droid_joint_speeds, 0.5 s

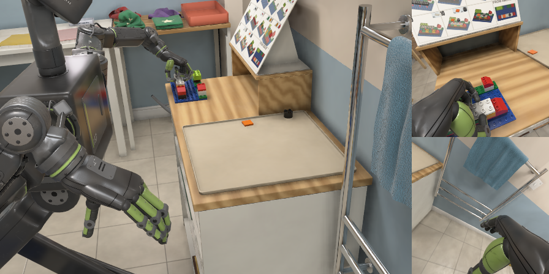R joints 117 114 -68 129 -79 98 -164, 240 -440 243, 0 0 -100, 100 0 0, 96, tips 15 -12 123, 21 106 124, 4 106 125, -13 107 122, -28 104 102. L joints 78 106 -97 58 147 -68 -46, 254 679 55, 5 -44 -90, -99 -16 2, 16, tips 17 -25 107, 17 -67 108, 7 -44 66, -10 -41 59, -22 -41 53. Torso joints 301. Base. Camera 391 -976 679, -3 88 -47, 100 0 -6

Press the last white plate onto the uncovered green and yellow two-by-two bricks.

[0.00, 0.00, 0.00, 0.00, 0.00, 0.00, 0.00, 0.00, 0.000, 0.000, 0.000, 0.000, 0.000, 0.000, 0.000, 0.000, 0.000, 0.000, 0.000, 0.000, 0.000, 0.000, 0.000, -0.03, 0.02, 0.12, 0.02, -0.07, -0.05, 0.07, 0.78, 0.000, 0.005, 0.001, -0.001, -0.012, -0.002, 0.000, 0.002, 0.012, 0.001, 0.000, 0.005, 0.000, 0.002, 0.006, 0.000, 0.000, 0.000, 0.000]
